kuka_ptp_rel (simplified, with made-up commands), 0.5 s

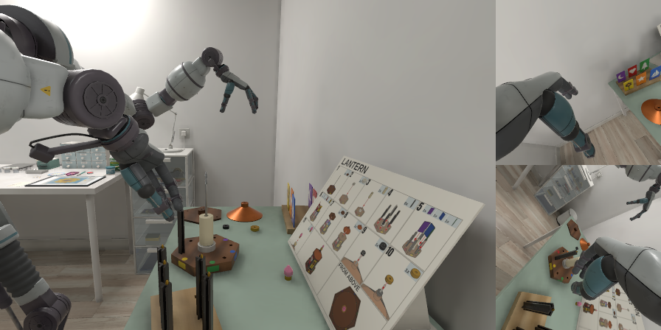R joints 66 73 -69 130 72 -38 -44, 538 -203 185, 47 0 -88, 2 100 1, 17, tips 21 39 153, 34 77 155, 10 77 155. L joints 55 57 -8 103 56 -91 15, 701 502 398, 0 0 -100, -100 0 0, 119, tips 21 14 152, 30 -130 154, 6 -130 154. Torso joints 521. Base. Camera 657 -726 371, 7 98 -18, 100 -7 2

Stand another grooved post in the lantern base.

R: PTP_REL {A1 -4.28, A2 0.30, A3 2.64, A4 5.04, A5 -27.16, A6 -6.68, A7 36.20}
R: GRIP(17.7)
